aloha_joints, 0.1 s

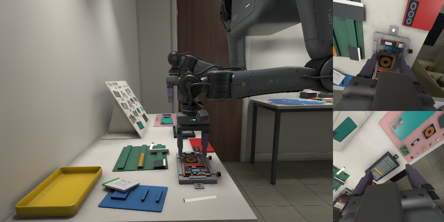R joints -15 7 -6 127 13 -112 25, 329 -250 163, 0 0 -100, -50 -87 1, 94. L joints -22 2 -6 113 -14 -91 -70, 300 194 44, 0 0 -100, -100 0 0, 65. Torso joints 559. Base. Camera 377 775 273, 0 -99 -17, -100 0 -3
[-0.376, 0.032, -0.106, 1.970, -0.244, -1.593, -1.221, 0.69, -0.253, 0.121, -0.098, 2.210, 0.234, -1.957, 0.433, 1.00, 0.559, 0.000, 0.000, 0.000]

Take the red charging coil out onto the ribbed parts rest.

[-0.374, 0.034, -0.107, 1.961, -0.244, -1.585, -1.220, 0.69, -0.253, 0.121, -0.098, 2.210, 0.234, -1.957, 0.433, 1.00, 0.559, 0.000, 0.000, 0.000]
